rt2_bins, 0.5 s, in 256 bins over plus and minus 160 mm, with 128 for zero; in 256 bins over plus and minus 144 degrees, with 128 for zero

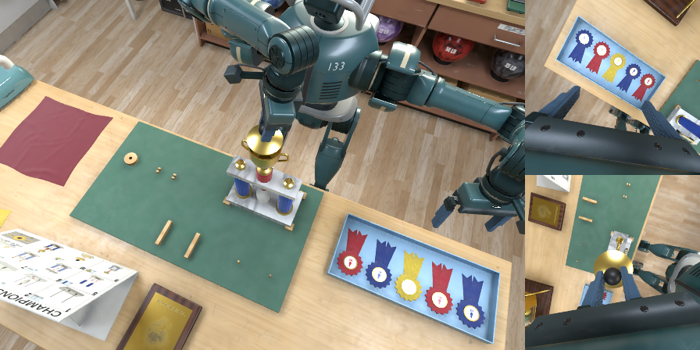R 416 -11 428, 9 -17 -98, -87 -50 1, 29. L 382 463 295, 20 7 -98, 34 -94 1, 110. Base. Camera 771 136 984, -41 -18 -90, -41 91 1

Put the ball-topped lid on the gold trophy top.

0 128 130 125 128 128 128 255 128 128 128 128 128 128 0 128 128 128
